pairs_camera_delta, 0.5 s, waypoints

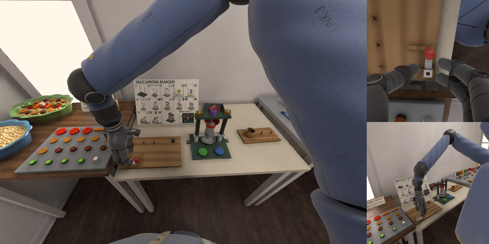R -253 152 566, -1 74 67, 5 67 -74, 32, tips 0 -28 176, 15 27 178, -15 26 178. Head 8 42. Camera 588, 0 -74 -67

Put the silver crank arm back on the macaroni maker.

position x=-2 y=+35 z=+29 rotation rx=+0.0 ry=-0.4 rz=-0.3 grip=-1 thumb thumb_x=+0 thumb_y=+0 thumb_z=+0 index index_x=+0 index_y=-1 index_z=+0 middle middle_x=+0 middle_y=+0 middle_z=+0
